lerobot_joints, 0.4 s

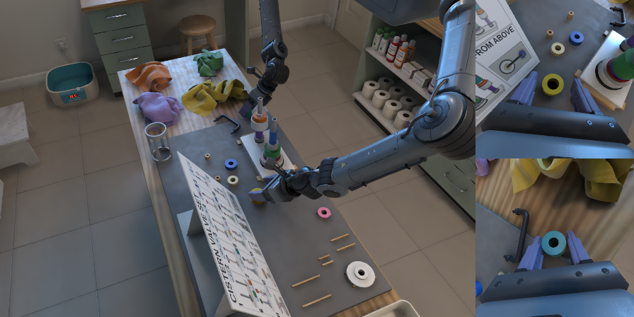R joints 31 46 -97 104 4 -72 -37, 349 -232 809, 47 -25 -85, -76 -60 -25, 46. L joints 60 49 -121 88 7 5 -119, 462 181 850, 36 -63 -68, -87 -50 0, 65. Torso joints 650. Base. Camera 741 789 1697, -22 -65 -73, -94 35 -2
{"right_j1.pos": 31.4, "right_j2.pos": 45.8, "right_j3.pos": -97.1, "right_j4.pos": 103.7, "right_j5.pos": 4.1, "right_j6.pos": -72.4, "right_j7.pos": -36.5, "right_grip.pos": 49, "left_j1.pos": 60.3, "left_j2.pos": 48.8, "left_j3.pos": -120.9, "left_j4.pos": 87.6, "left_j5.pos": 6.5, "left_j6.pos": 4.8, "left_j7.pos": -119.1, "left_grip.pos": 69, "t1.pos": 650.4, "forward.pos": 0.0, "left.pos": 0.0, "turn_left.pos": 0.0}

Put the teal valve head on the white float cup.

{"right_j1.pos": 31.3, "right_j2.pos": 46.4, "right_j3.pos": -96.4, "right_j4.pos": 104.9, "right_j5.pos": 3.6, "right_j6.pos": -73.0, "right_j7.pos": -36.6, "right_grip.pos": 35, "left_j1.pos": 60.3, "left_j2.pos": 48.7, "left_j3.pos": -120.9, "left_j4.pos": 87.6, "left_j5.pos": 6.5, "left_j6.pos": 4.8, "left_j7.pos": -119.1, "left_grip.pos": 69, "t1.pos": 650.5, "forward.pos": 0.1, "left.pos": -0.1, "turn_left.pos": 0.0}
